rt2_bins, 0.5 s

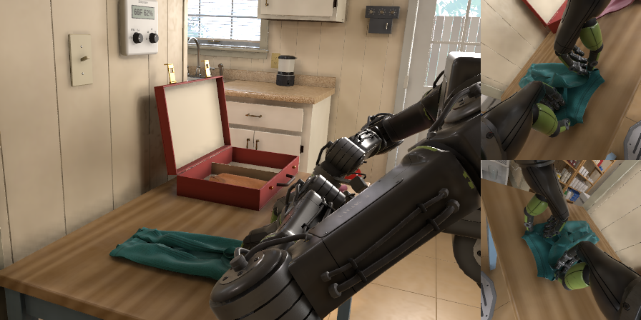R 341 -72 26, 3 2 -100, 80 60 4, 0, tips 16 43 122, 22 56 125, 4 55 124, -12 51 121, -27 54 109. L 345 46 18, 3 -1 -100, -87 49 -3, 28, tips 15 -25 124, 21 -68 125, 4 -68 125, -12 -68 122, -28 -71 109. Base. Camera 126 784 461, 35 -90 -27, -93 -38 4

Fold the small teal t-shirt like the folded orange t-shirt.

0 128 128 128 128 128 128 255 128 128 128 128 128 128 128 128 128 128 128 128 128 128 128 127 128 126 128 129 128 179 128 129 129 128 128 128 129 127 128 128 128 128 128 128 128 128 128 128
